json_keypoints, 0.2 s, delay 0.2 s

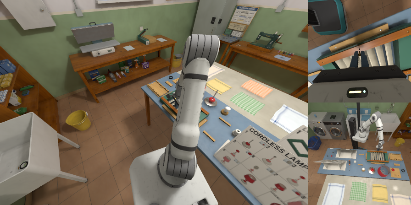R 460 -226 98, 0 0 -100, 100 1 0, 8. Base. Camera -2 125 772, 63 -21 -75, -32 -95 0
{"arm": {"points": [460.1, -225.6, 217.7, 446.1, -225.9, 97.7, 474.0, -225.6, 97.7]}, "base": [0.0, 0.0, 0.000]}

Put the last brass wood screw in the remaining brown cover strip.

{"arm": {"points": [460.3, -225.7, 207.2, 450.3, -226.0, 87.2, 470.3, -225.8, 87.2]}, "base": [-0.1, 0.0, 0.000]}
